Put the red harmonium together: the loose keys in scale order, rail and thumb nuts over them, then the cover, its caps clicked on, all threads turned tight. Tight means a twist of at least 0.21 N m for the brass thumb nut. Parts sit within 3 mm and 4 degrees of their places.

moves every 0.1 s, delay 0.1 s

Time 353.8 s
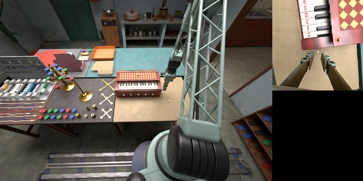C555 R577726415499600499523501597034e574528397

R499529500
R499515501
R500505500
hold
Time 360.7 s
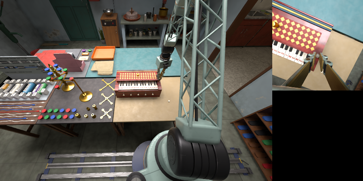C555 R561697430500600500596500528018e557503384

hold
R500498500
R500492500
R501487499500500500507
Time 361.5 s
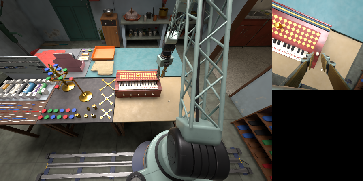C555 R563690428500600500596500527034e559497380

R524514466500506500500
R528518461500507500500
R529520458499507500500
R528522458499507500500
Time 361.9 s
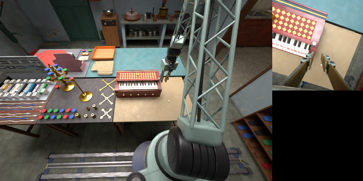C555 R573696414500600501598500519034e569499379

R528524459499507500500
R527528461499507500500
R525534464499506500500
R521540469499505500500
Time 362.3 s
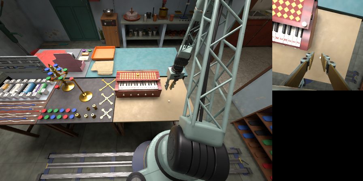C555 R584706397500600501600500509034e582507382

R516546474499504500500
R512549480500503500500
R508547489
R503540494500501499500
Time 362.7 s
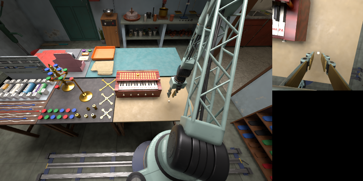C555 R591726387499600500600501503034e593525390

R501530498
R500518500
R500507500
hold
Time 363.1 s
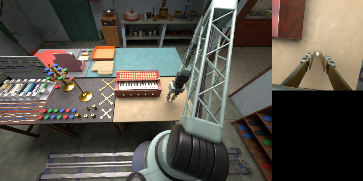C555 R591737387500600500600500502034e594535395

hold
R500507501
R500514501
R500516501
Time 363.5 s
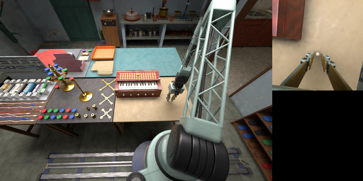C555 R591739387500600500600500503034e594537396

R500512500
R500506500
hold
hold
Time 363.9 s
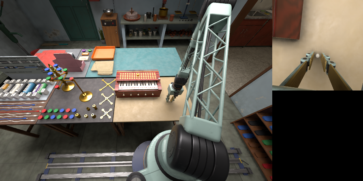C555 R591743387500600500600500503034e595541397

R500500500500500500474
hold
hold
hold
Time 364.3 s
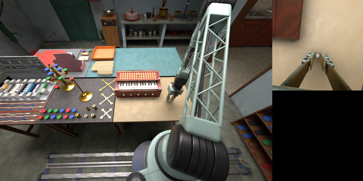C555 R591743387500600500600500503021e595541397

hold
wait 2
R500496500
R500491500
R499483500
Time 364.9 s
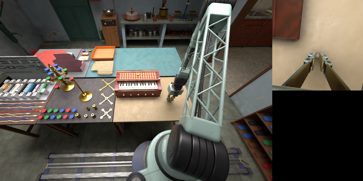C555 R591742387500600500600500503017e595540397

R498477500
R496466501
R492457503
R484451504
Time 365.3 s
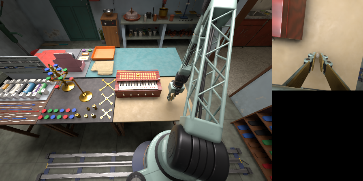C555 R591733387500600501600500503017e593530393

R476452506
R467457510
R460463512
R454472514
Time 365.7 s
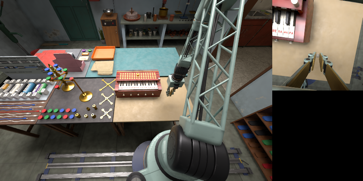C555 R581713390501600501600499502017e580511386

R450479515
R447486516
R446489517
R445492518
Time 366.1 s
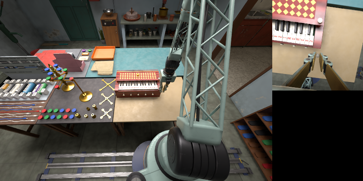C555 R562704395500600501600500502017e560502383

R445492518
R445492518
R445493517
R444494516
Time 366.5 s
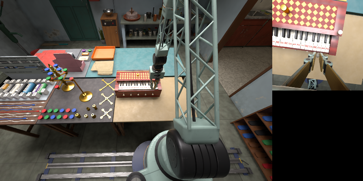C555 R537700402501600500600499502017e535499381

R444494515
R444494515
R445494515
R445494515
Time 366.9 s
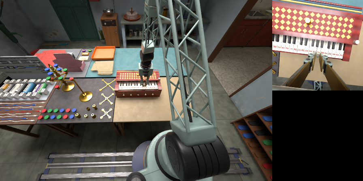C555 R514697409502600500600498503017e517499378

R445493515
R445494516
R445494516
R445494516
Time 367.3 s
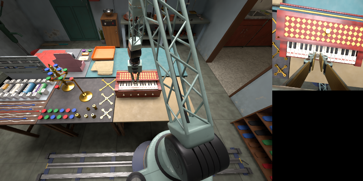C555 R494695414502600500600498502017e505499375

R446494515
R446494515
R446494516
R447494515
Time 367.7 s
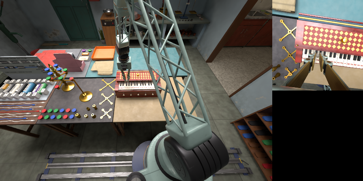C555 R468691421502600500600498503017e489503372

R451495514
R460498512
R471502509
R484508505
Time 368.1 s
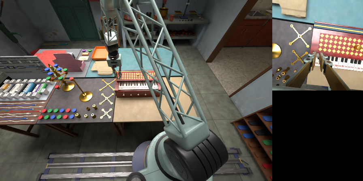C555 R451690426502600500600498503017e481506370

R494511502
R500509500
hold
hold
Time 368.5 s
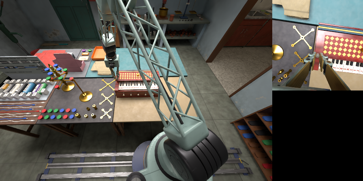C555 R447693427500600500600500503017e479510371

hold
hold
R500502500
R500504500
R500505500
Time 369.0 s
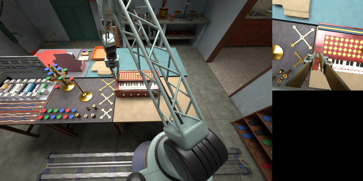C555 R447693427500600500600500503017e478510371

R500505500
R500506500
R500507500
R500506500
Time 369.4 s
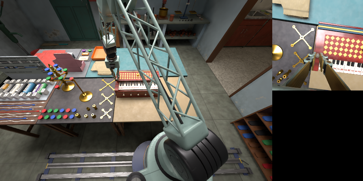C555 R447696427500600500600500503017e478512373

R500506500
R500508501
R500510501
R500501501
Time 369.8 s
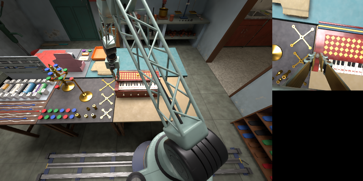C555 R447697427500600500600500503016e477512373

hold
hold
hold
hold
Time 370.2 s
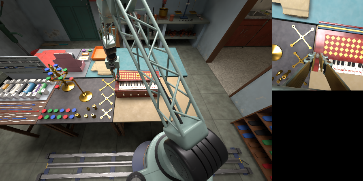C555 R447696427500600500600500503016e478512373

hold
R500499501
R500498501
R500497501
hold
hold
R500500500
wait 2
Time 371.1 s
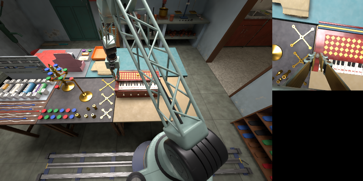C555 R447696427500600500600500503016e478512373

hold
R500500500500500500510
hold
hold
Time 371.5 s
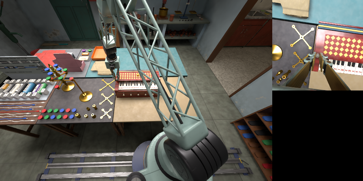C555 R447696427500600500600500503016e478512373

hold
hold
hold
R500496500
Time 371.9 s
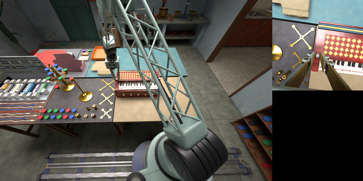C555 R447696427500600500600500503027e478512372

R500486501
R500475500500500500540
R500466498500500500540
R500462493500500500540
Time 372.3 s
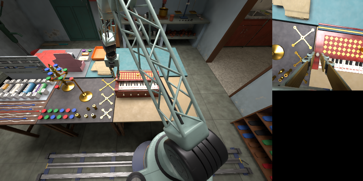C555 R447688427500600501600500503030e480505369

R500457484499500500540
R501457474499500500540
R501464468499500500540
R501474467499500499533
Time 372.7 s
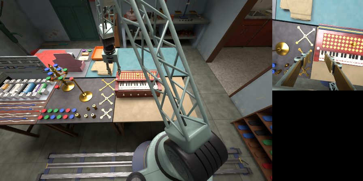C555 R447671418499600501600501503077e483490357

R500484474
R500492483
R500497493
hold
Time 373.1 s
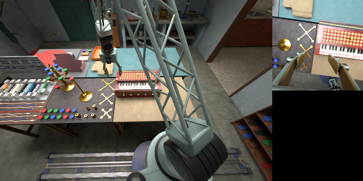C555 R447666410500600501600500502100e484485351

hold
hold
hold
hold
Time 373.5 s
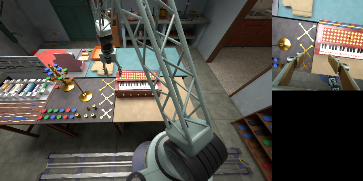C555 R447666410500600500600500503100e484485352

hold
hold
hold
hold
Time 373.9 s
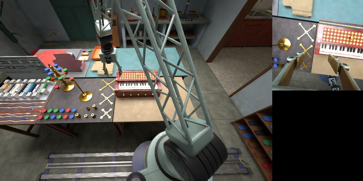C555 R447666410500600500600500503100e484485352

hold
hold
hold
hold
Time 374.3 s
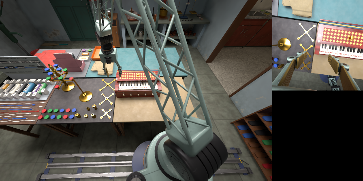C555 R447666410500600500600500503100e484485352

done
